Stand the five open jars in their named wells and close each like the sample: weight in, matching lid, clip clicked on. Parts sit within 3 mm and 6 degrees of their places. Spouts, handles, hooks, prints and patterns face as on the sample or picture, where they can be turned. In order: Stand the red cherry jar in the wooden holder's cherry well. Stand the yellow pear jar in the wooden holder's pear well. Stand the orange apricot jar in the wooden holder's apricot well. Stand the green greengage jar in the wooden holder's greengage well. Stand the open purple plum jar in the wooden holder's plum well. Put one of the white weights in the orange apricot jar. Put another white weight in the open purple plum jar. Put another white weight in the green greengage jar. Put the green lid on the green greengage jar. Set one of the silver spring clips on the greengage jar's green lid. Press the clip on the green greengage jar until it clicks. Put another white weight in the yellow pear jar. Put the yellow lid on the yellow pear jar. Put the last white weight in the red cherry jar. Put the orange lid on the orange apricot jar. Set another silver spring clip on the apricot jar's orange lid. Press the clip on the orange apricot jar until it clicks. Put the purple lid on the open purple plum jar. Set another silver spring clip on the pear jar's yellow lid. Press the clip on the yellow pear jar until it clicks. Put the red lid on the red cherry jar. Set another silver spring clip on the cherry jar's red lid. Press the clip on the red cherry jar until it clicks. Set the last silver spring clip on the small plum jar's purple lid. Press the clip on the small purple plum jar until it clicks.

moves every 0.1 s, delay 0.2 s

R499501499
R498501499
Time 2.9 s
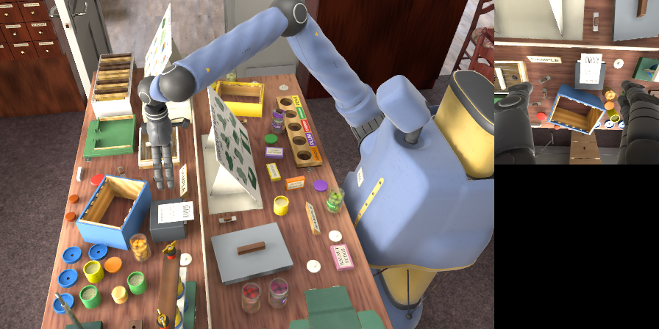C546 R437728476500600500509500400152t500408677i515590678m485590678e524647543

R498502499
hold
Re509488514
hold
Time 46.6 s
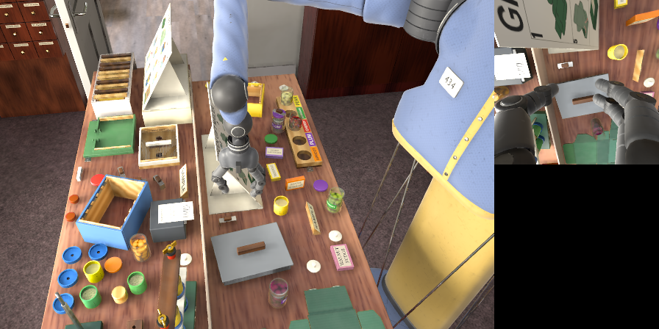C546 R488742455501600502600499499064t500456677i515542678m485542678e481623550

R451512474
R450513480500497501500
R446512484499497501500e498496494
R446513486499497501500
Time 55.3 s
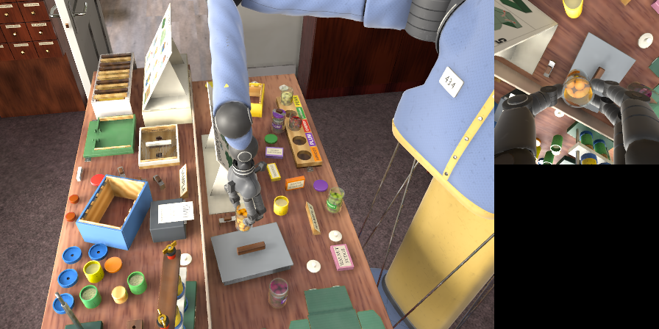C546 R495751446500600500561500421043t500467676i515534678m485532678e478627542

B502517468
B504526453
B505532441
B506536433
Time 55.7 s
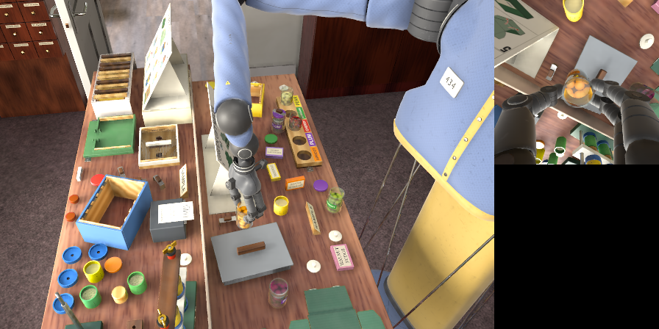C546 R497751451500600500556500417043t500467676i515534678m485532678e488627549

B506538430
R498502500 B506537432
B505534437
B504528449
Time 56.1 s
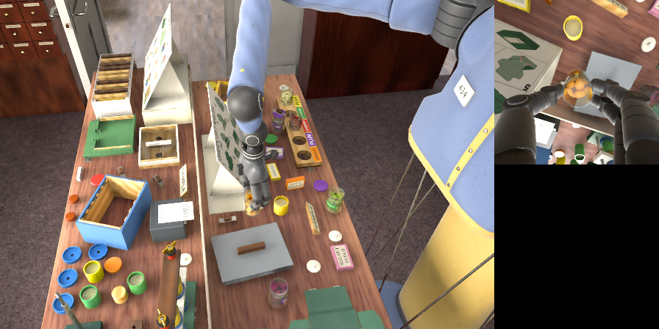C546 R504751464500600500539500408043t500467676i515534678m485532678e515627563

B502520463
B501511480
B500506489
B497510482
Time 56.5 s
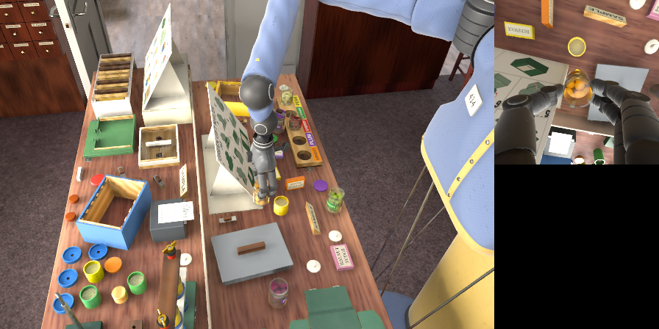C546 R510751472500600500526500404043t500467676i515534678m485532678e532627569

B495519467
B493528451
B491535440
B490539433
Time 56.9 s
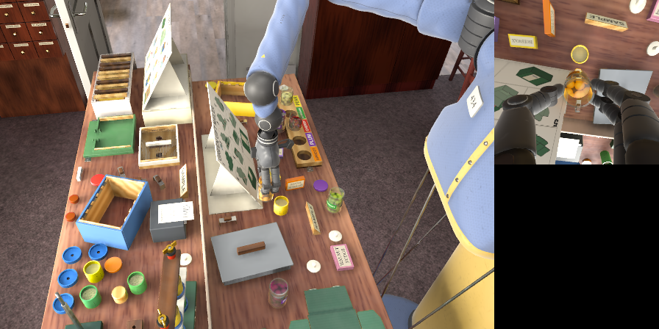C546 R516751478500600499519500402043t500467676i515534678m485532678e548627571

B491540431
B491539433
B492534442
B493526454
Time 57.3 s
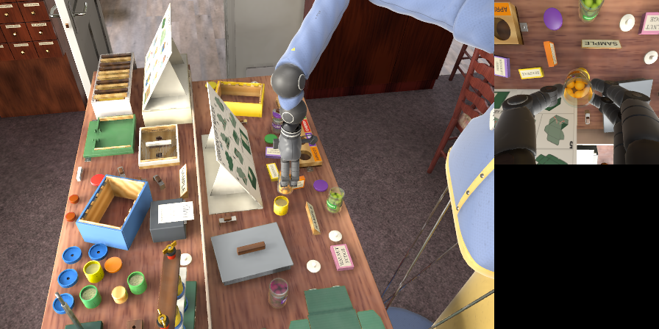C546 R535750484499600500500500400043t500467676i515534678m485532678e584627571

B495517469
B498508486
hold
hold
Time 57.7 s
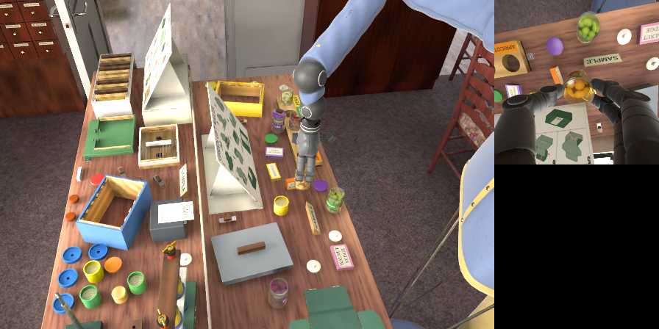C546 R546751488499600500488500401043t500467676i515534678m485532678e602628569

hold
hold
hold
hold
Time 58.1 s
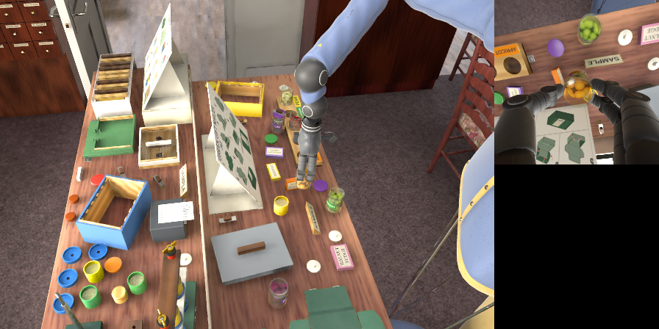C546 R546751489500600500488500401043t500467676i515534678m485532678e602627569

hold
hold
R499501505
R499501511500501500500
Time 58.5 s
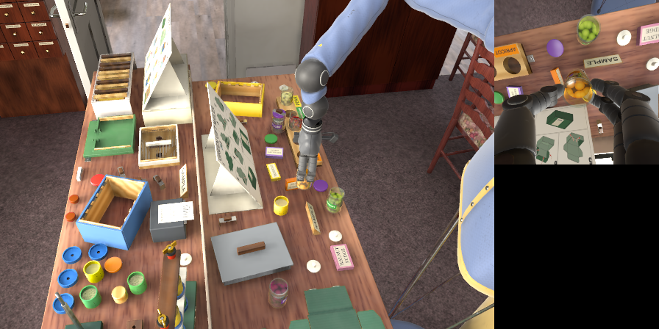C546 R546751488499600500488500401043t500467676i515534678m485532678e602627569

R500502522500505500500
R501503532500509500500
R501503538500514500500
R500503539500517500500e542493515
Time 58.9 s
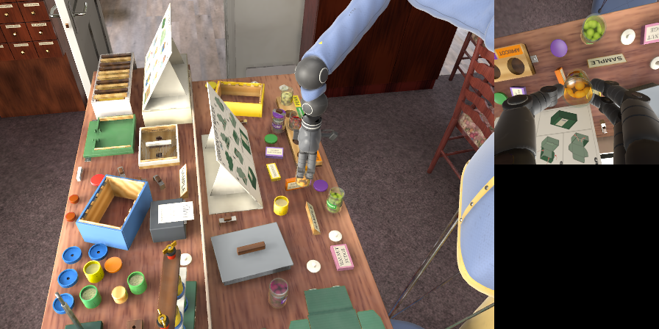C546 R547751495500600500484500401043t500467676i515534678m485532678e609627572

R500503537500518500500e540493513
R500503537501518500500e540492513
R501503538501518500500
R501503538500518499500
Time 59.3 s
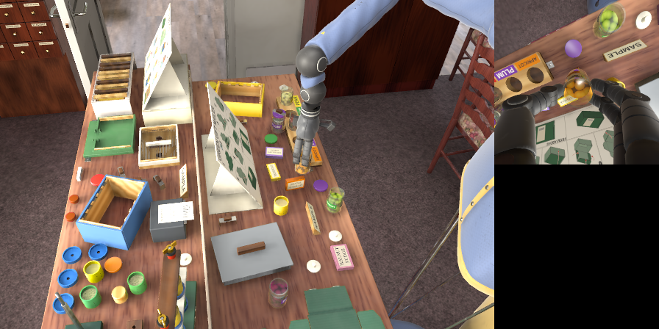C546 R548752511499600500460499408043t500467676i515534678m485532678e620626575

R501503538500518499500
R501504539501518500500
R501505540501516500500e537493508
R501507540500514500500
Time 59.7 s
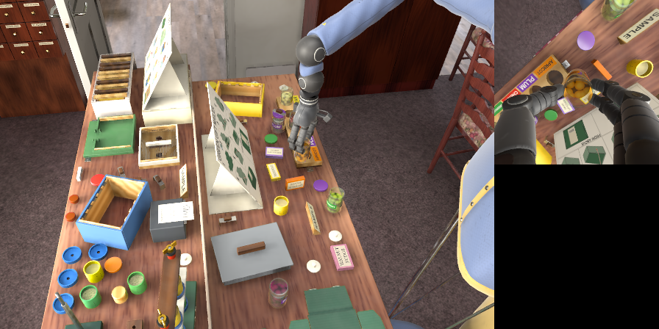C546 R549753527500600500437500422043t500467676i515534678m485532678e630626578

R500510533500508500500
R501514524501503500500
R499513513
R499510507
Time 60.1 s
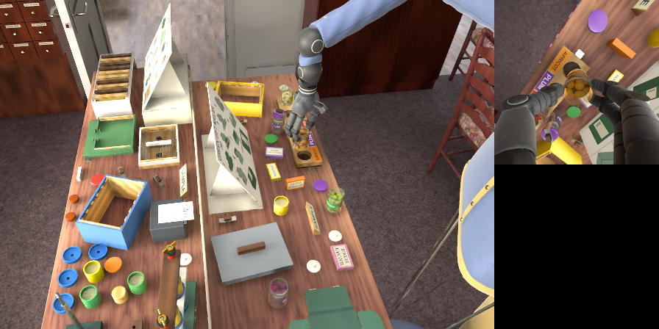C546 R550756542500600499426500433043t500467676i515534678m485532678e635627579

R498505502500500500500t500526491m500478493
R499502500
hold
hold
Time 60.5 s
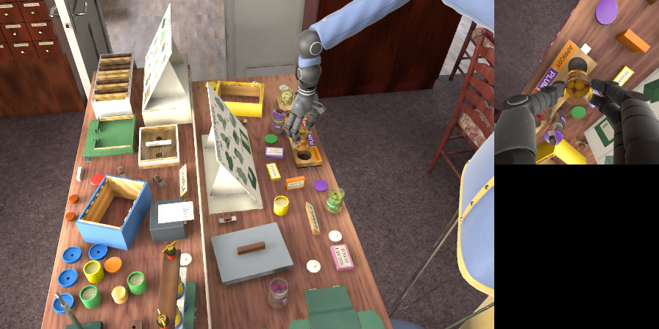C546 R550760545500600500425500433043t500467676i515534678m485532678e636628579

hold
R502502496
R506506492
R509514490
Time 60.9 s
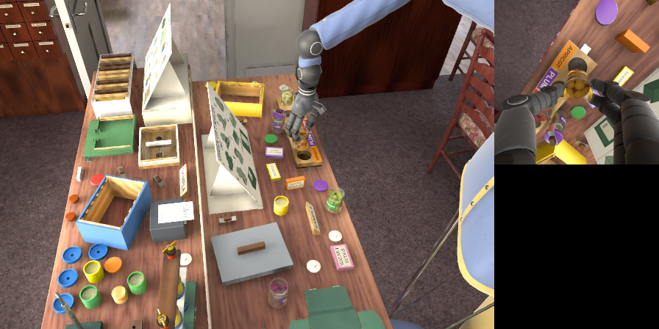C546 R551760545500600500425500433043t500467676i515534678m485532678e636628579

R509522491
R506525494e516504502
R501524498e514503502
R499518500e514502502
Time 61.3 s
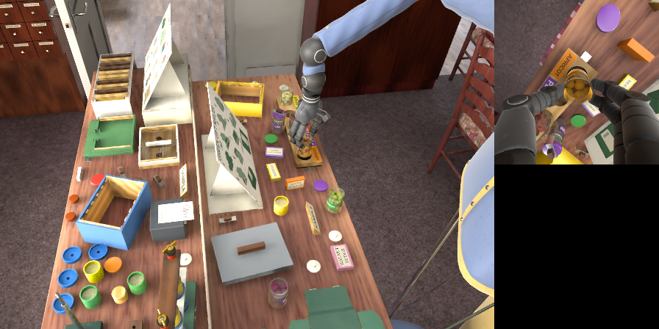C546 R554767541500600500425500433043t500467676i515534678m485532678e636631578

R499512500e518501503
Re520496504
hold
hold
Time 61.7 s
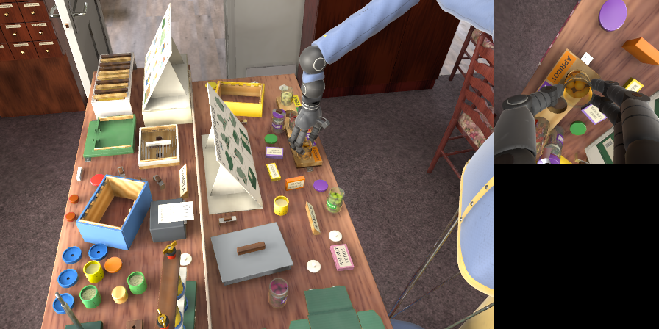C546 R555772541500600500425500433043t500467676i515533677m485532678e635633578

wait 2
Rt500520494i500484496m500483495
Rt500507499i500494499m500494499
Rt500499500i500501500m500501500
Rt500498500i500502500m500502500
Rt500497500i500503500m500503500
Rt500497500i500503500m500503500
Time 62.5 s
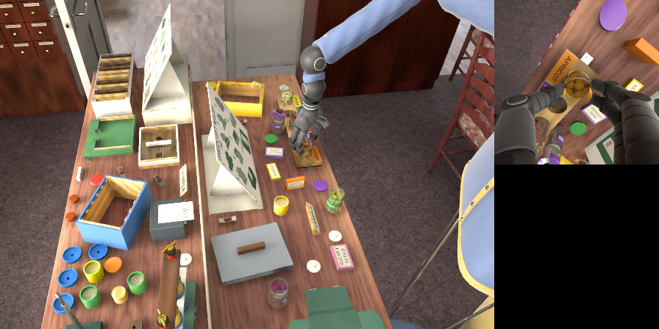C546 R555772541500600500425500433047t500465677i515535678m485534678e635633578

hold
Rt500498500i500501500m500502500
hold
Rt500499500
Rt500499500
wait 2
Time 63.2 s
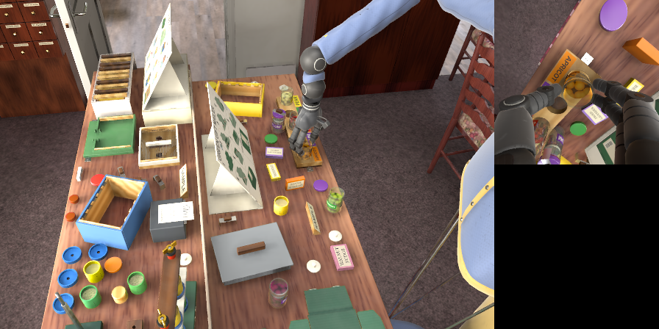C546 R555772541500600500425500433054t500461677i515538678m485537678e635633578

R498496500
R498490500
R499481499
R501475495
R505476483500501500500
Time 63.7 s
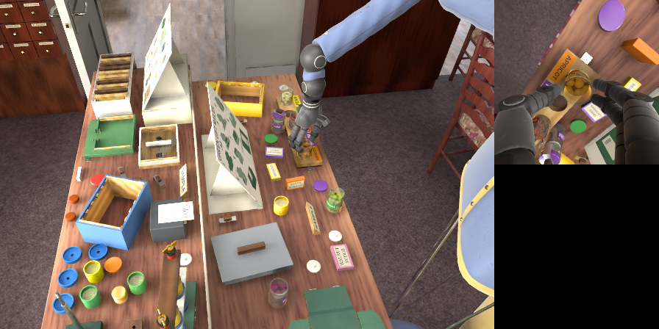C546 R555767541500600500425500433054t500461677i515538678m485537678e636631578

R509480469500503499500t500496500i500504500m500505500
R513489457500507499500t500495500i500505500e513492503
R515496449500512499500e506498501
R517500446500515500500e504503500
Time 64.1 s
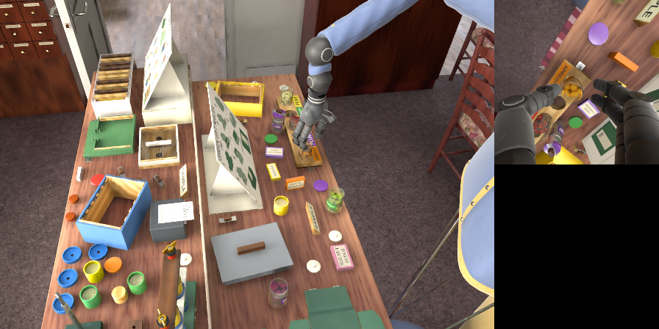C546 R558758529500600500422500437060t500458677i515540678m485541678e637628579

R518501445499516500500e502504500
R518501446499516500500e496505498
R518501446499516499500e491508497
R516502447499514499500e485509495
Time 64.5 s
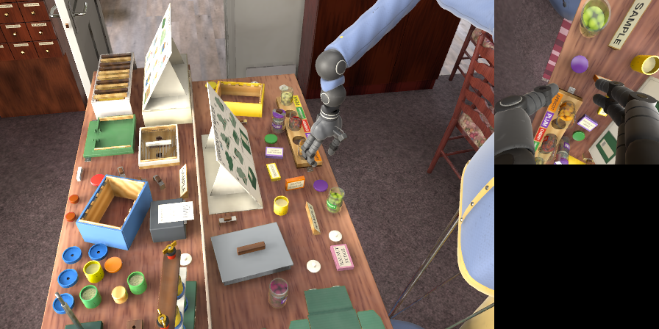C546 R566758506499600500410500457063t500456677i515542678m485542678e630631577

R516504449499512499500e482510494
R513507458500508500500e483512493
R510512469e488511495
R505512482e497508498
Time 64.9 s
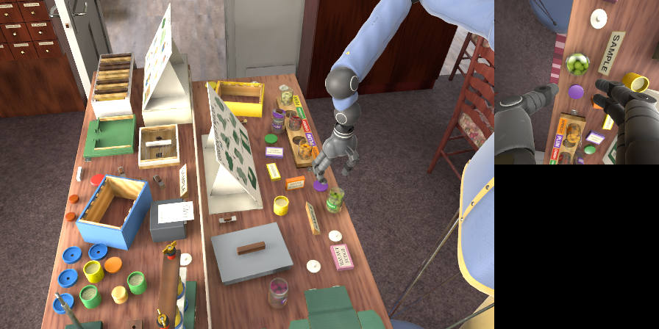C546 R573759485500600500404500473064t500456677i515542678m485542678e618637573

R501510491
R500507496
R499504499
hold
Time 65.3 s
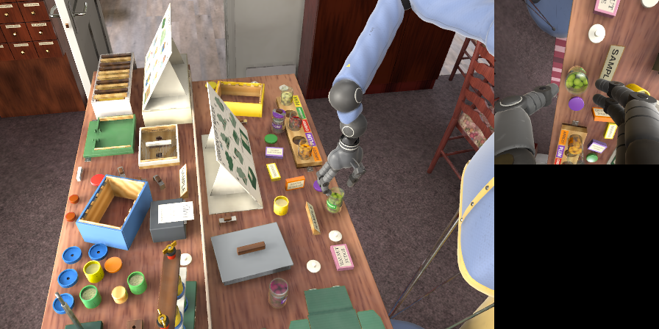C546 R575763480500600500404500474064t500456677i515542678m485542678e613640571

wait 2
R499505500
R499510500
R499517500
R499521500
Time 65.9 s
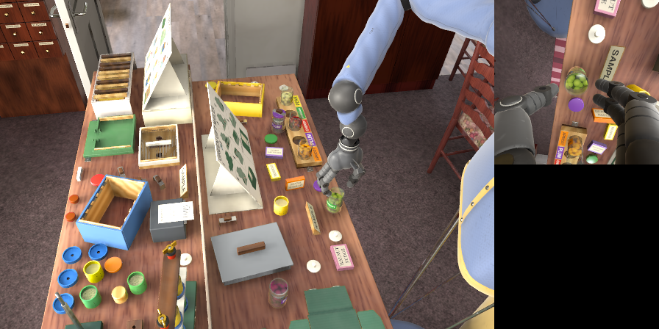C546 R575764480500600500404500473064t500456677i515542678m485542678e614641571

R499521500
R499518500
R499512500
R499508500
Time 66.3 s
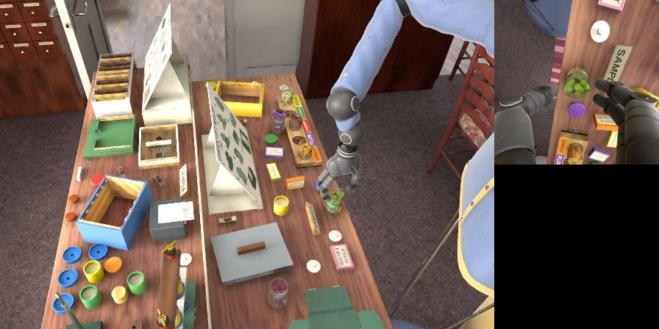C546 R575771480500600500404500473064t500456677i515542678m485542678e614646570

hold
hold
Rt500504500i500496500m500496500
Rt500505500
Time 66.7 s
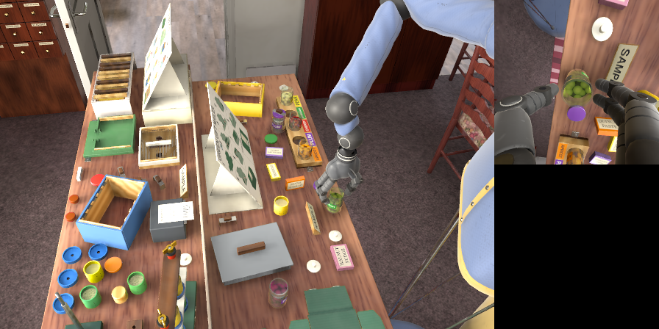C546 R575774480500600500404500473064t500456677i515542678m485542678e614647570

Rt500505500i500496500m500495500
Rt500505500i500496500m500495500
Rt500505500i500496500m500495500
Rt500505500i500496500m500495500
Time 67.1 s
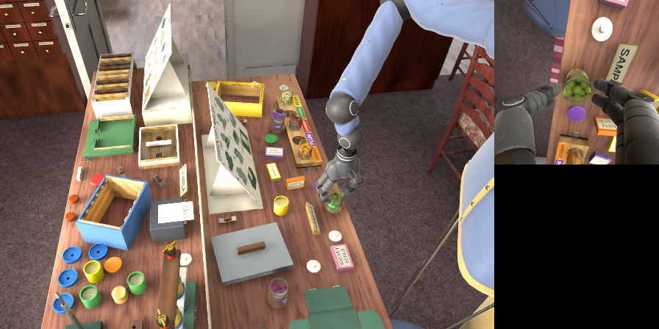C546 R575774480500600500404500473055t500461677i515539678m485538678e614647570

Rt500505500i500496500m500496500
Rt500501500i500496500m500501500
Rt500501499i500500501m500499500
Rt500511497i500493499m500492498
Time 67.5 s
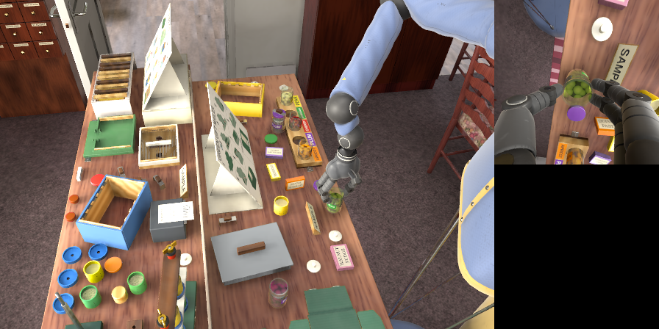C546 R575774480500600500404500473048t500465677i515535678m485535678e614647570

Rt500522493i500485496m500484496
Rt500528490i500479494m500478494
hold
Rt500527491i500479494m500478494
hold
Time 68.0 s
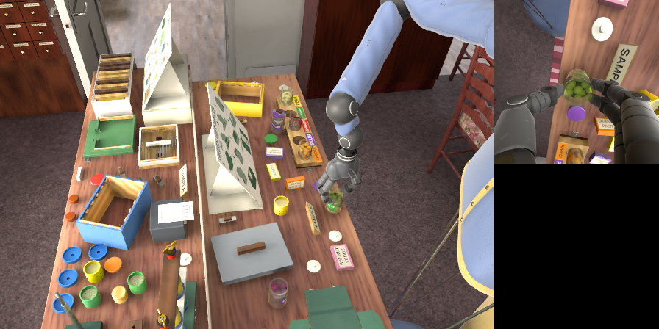C546 R575774480500600500404500473043t500468676i515534678m485533678e614647570

Rt500526491
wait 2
R499496500
R499489501e509487506
R497478505
R495470512500499499500
R492469526500495499500
